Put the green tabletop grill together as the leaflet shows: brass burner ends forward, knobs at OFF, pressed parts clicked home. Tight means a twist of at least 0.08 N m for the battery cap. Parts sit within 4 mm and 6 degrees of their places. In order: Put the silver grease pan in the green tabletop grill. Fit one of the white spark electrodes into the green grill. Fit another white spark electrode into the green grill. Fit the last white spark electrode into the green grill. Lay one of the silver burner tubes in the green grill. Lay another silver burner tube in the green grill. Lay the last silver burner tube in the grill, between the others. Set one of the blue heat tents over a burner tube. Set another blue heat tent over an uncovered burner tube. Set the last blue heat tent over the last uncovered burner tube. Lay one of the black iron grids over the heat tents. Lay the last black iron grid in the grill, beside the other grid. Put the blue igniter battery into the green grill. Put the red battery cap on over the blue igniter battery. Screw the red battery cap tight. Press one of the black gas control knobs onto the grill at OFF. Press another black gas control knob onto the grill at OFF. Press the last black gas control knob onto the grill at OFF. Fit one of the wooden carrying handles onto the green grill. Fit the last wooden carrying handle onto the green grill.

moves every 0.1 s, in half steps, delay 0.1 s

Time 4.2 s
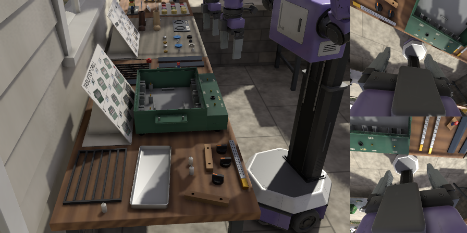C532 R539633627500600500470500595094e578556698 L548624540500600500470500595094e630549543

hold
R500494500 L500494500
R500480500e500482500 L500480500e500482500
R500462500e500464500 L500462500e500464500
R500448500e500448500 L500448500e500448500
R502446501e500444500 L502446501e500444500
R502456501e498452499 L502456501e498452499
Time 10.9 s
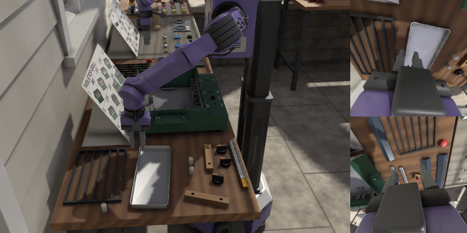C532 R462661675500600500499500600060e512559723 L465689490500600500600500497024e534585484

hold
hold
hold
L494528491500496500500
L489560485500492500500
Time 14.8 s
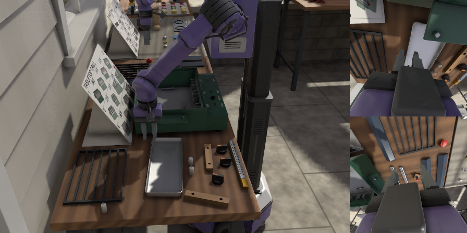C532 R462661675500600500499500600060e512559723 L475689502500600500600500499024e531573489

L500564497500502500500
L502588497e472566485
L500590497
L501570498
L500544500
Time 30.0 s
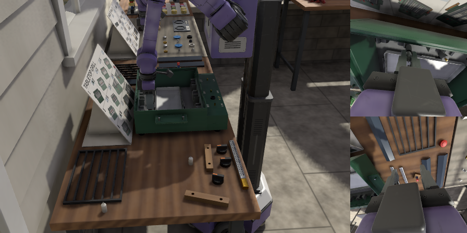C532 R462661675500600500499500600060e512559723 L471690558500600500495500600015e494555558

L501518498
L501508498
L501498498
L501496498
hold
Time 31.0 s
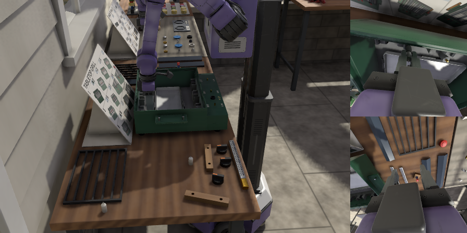C532 R462661675500600500499500600060e512559723 L471691558500600500495500600015e494555558

hold
hold
L500498500
L499478502
L499450502
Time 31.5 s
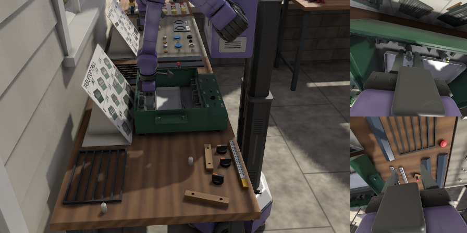C532 R462661675500600500499500600060e512559723 L471690558500600500495500600028e494554558

L500416500
L503394500
L503398500
L502418501
L500450500
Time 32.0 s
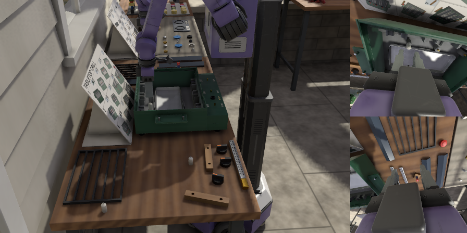C532 R462661675500600500499500600060e512559723 L471671558499600500495500600028e509541558

hold
hold
hold
L500500500
hold
B500500495
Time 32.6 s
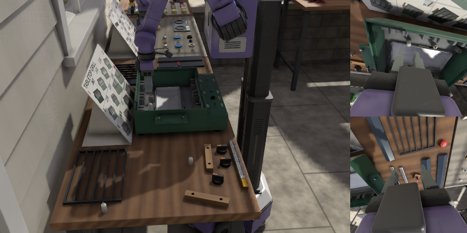C532 R462661675500600500499500600060e512559723 L471668558500600500495500600028e512540558

B500500481
B500500463
R502500504 L499498504 B500500453
L501498506 B501500455
B501500468
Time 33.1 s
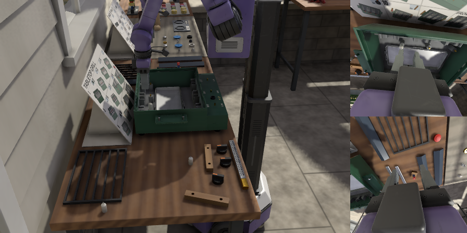C532 R469661686500600500510500600060e526559729 L466668568500600500505500600028e505540565

hold
R497500493 L500502493
L500502493500500500500
hold
hold
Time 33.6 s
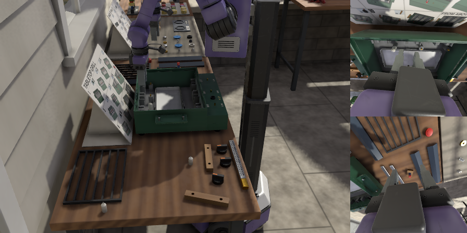C532 R472661690500600500514500599060e529559730 L464668572500600500509500600028e504540567

hold
hold
hold
L497500466500512497500
L494500434499528494500
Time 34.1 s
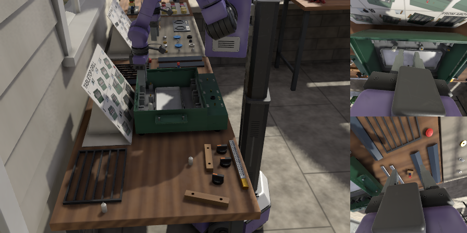C532 R472662690500600500513500599060e528559730 L464668572500600500509500600028e504540567

L487502392499546492500
L485502361497558490500
L483504339497564490500
L483504332494568491500
L484504331493568490500
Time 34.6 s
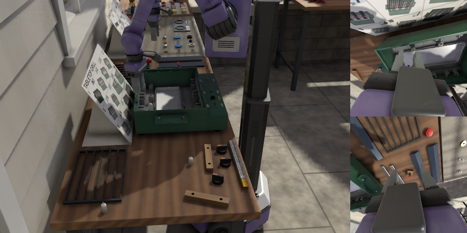C532 R472661690500600500513500599060e528559730 L461669548505600498543500590028e500542547

L483506332490568490500
L481512331490568490500
L480520330489568492500
L480528330487568493500
L479532332489568495500
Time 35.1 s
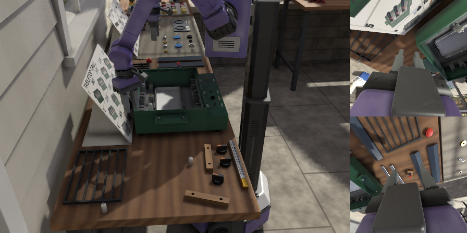C532 R472661690500600500513500599060e528559730 L457670518509599490577500564028e500547531

L479534334488568496500
L477536333488568496500
L477536333487568498500
L475536334486568499500
L476536335486568499500
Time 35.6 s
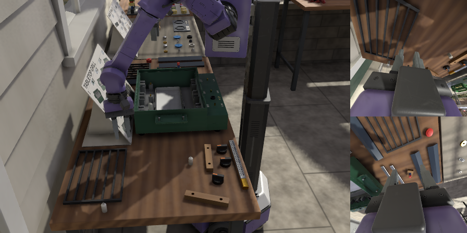C532 R472661690500600500513500599060e528559730 L452677484505598480598499521028e500559513

L475534334486568502500
L473534335488568503500
L474534341486566505500
L478530363488556503500
L484522392489544505500
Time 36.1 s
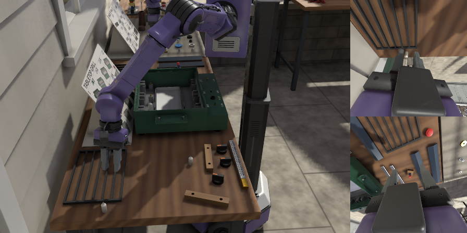C532 R472661690500600500513500599060e528559730 L446686448491596473595500469028e509582494

L490510431e523558475
hold
L497498488498504503500
L498498496499502502500
hold
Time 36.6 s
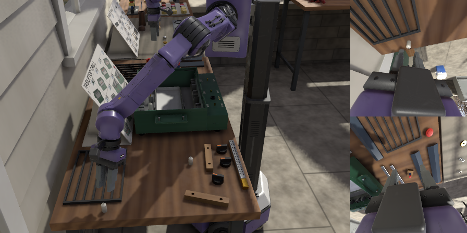C532 R472661690500600500513500599060e528559730 L445688436486595471589500455028e512590490

hold
hold
hold
L498514496500500500495
L496530492
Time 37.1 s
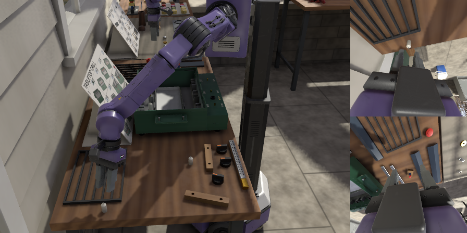C532 R472661690500600500513500599060e528559730 L445688436485595471589500455023e512590490

L494542488
L492548484
L490560480
L489570477
L491562481
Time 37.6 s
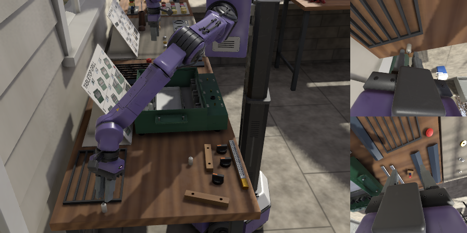C532 R472661690500600500513500599060e528559730 L443697433486595471589500455023e507597492

L495544489
hold
hold
hold
L500500500500500500477
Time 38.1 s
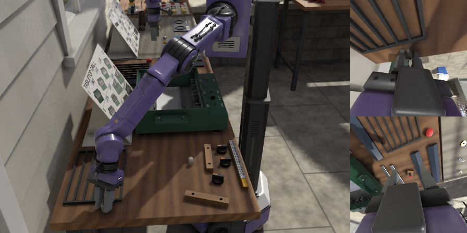C532 R472661690500600500513500599060e528559730 L442704431485595471589500455023e502606495

hold
hold
hold
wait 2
L502468504500498500500
L503438512500494500500
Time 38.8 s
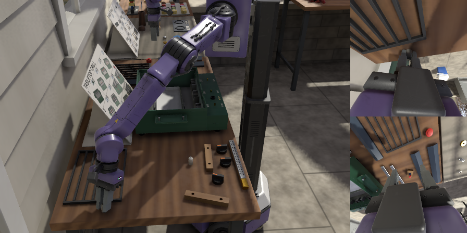C532 R472661690500600500513500599060e528559730 L442704431485595471589500455015e502606495

L508426540500484500500e546418477
L512436568500474500500e543414484
L516448591500466500500
L522452617500456500500
L527452640501444498500
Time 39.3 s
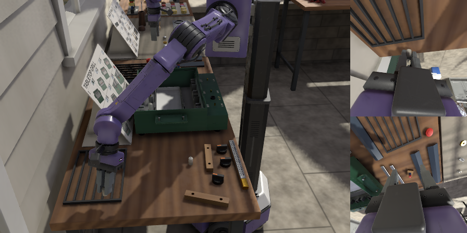C532 R472661690500600500513500599060e528559730 L444693440488595470594501466015e509592492

L535452656500436497500
L539450664500432497500e446382592
L541452668500432497500e450398600
L540454670501432498500
L537456670502432497500
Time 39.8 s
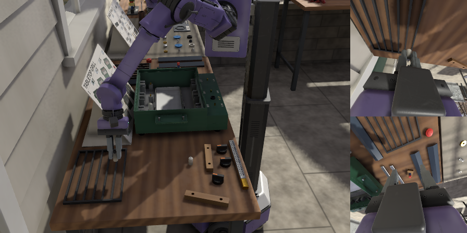C532 R472662690500600500513500599060e528559730 L449683471501594467600501507015e501567506

L536456672502432497500
L534456675502432497500
L533456677501432498500e489446598
L534456678501432498500e495454593
L534460678501432498500e500460589
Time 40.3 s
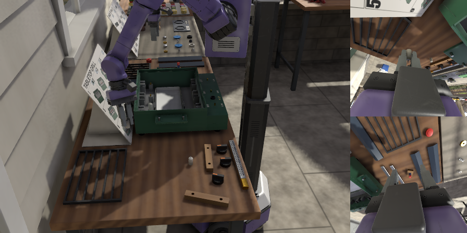C532 R472661690500600500513500599060e528559730 L456673505516595472586501552015e495552528

L533472679502432497500
L532488681502430497500
L533508684502430497500
L533524684501432498500
L533534684503432500500
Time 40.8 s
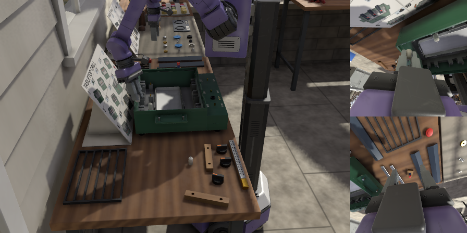C532 R472661690500600500513500599060e528559730 L463668541527595482552501586015e494546546

L532540681503432500500
L530546677503434500500
L527554665503438500500
L521566624504454498500
L516572581504470498500
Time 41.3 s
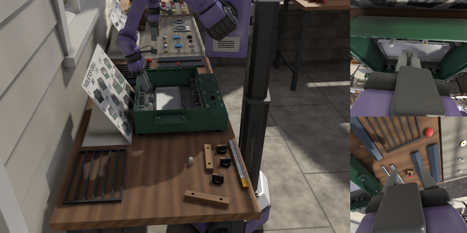C532 R472661690500600500513500599060e528559730 L469676577532595496508501600015e489550564

L510556541
hold
L503512507
hold
hold
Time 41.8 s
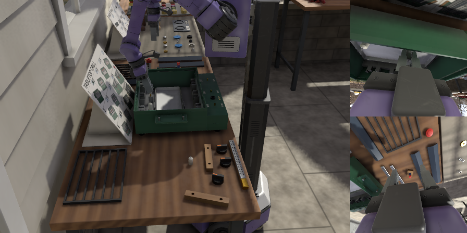C532 R472661690500600500513500599060e528559730 L470685587533595502495500600015e484557569

hold
hold
hold
L500502500
L500506500
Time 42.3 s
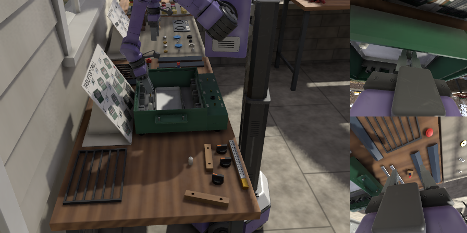C532 R472661690500600500513500599060e528559730 L471686587533595502495500600015e484557569

L500512500
L501516498
L501514498
hold
hold
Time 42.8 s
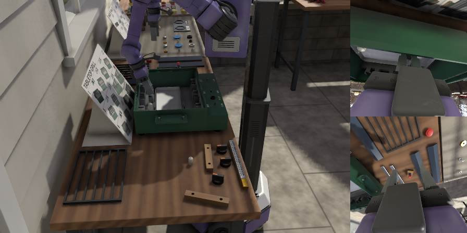C532 R472661690500600500513500599060e528559730 L471688587533594502495500600015e483559569

hold
L500510500
L500520500
L500524500
hold
L500508500
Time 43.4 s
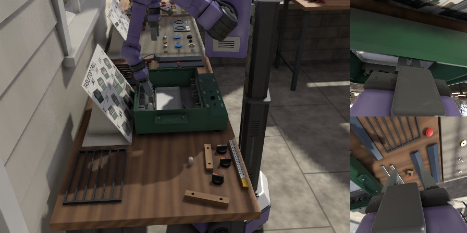C532 R472661690500600500513500599060e528559730 L471689587533595502495500600015e482560569

L500498500
L500496500
hold
hold
hold
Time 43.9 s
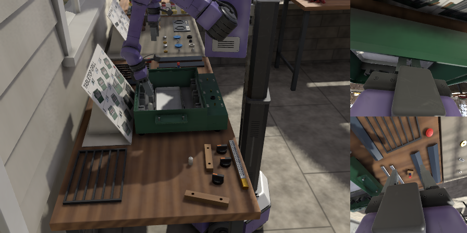C532 R472662690500600500513500599060e528559730 L471689587533595502495500600015e482560569

hold
L500498500500500500513
L500500500
hold
L500498500
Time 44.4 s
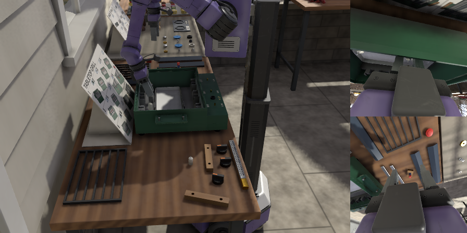C532 R472661690500600500513500599060e528559730 L471689587532595502495500600028e482560569

L500478500
L500452500
L502420501
L503398500
L503402500
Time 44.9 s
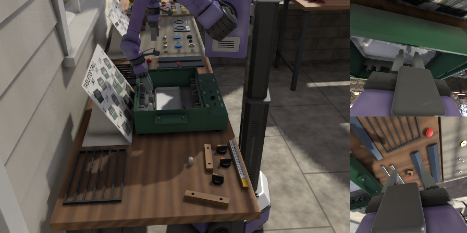C532 R472662690500600500513500599060e528559730 L470681587532595502495499600028e486555568

L503420500
L500452500
hold
hold
L500498500
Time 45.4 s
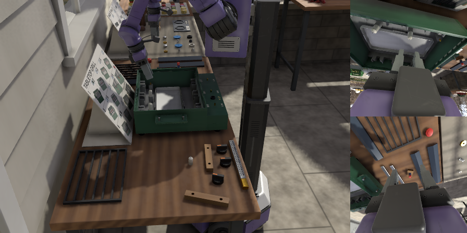C532 R472661690500600500513500599060e528559730 L471668587532595502495500600028e494546565

hold
hold
B496500500
B485500500
B469500500
B455500501
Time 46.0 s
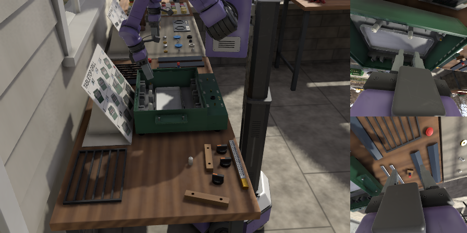C532 R473662690501600500514500599060e531559730 L472668587533594502495500600028e497546565

B446500501
B443500501
B446500501
B455500501
B468500500
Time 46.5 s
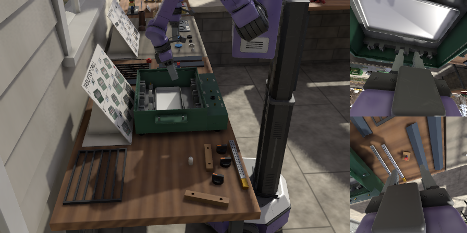C532 R504661685500600500513500599060e562559725 L503668582532595502495499600028e528546561

B484500500
hold
hold
hold
hold
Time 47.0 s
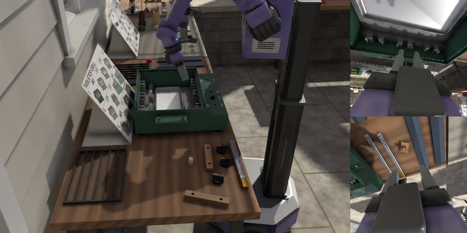C532 R509661684500600500513500599060e566559725 L508668582532595502494500600028e532546560

L506498499
hold
hold
hold
hold
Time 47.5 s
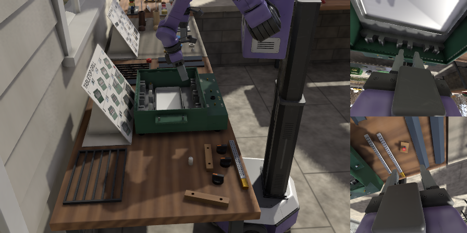C532 R510661684500600500513500599060e566559725 L509668582532595502495500600028e532546560

hold
hold
L502500467500500503510
L502500430500500507500
L503502384499500512500
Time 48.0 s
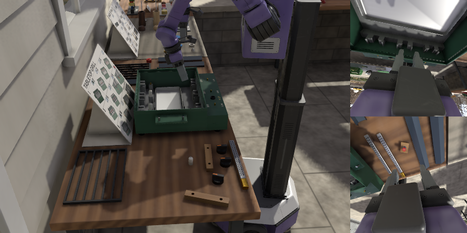C532 R510661685500600500513500599060e566559725 L508668581532595502495500600028e532546560

L507502354499500514500
L508502335498500516500
L509502331498500516500
L508504328497500518500
L508508328497500518500
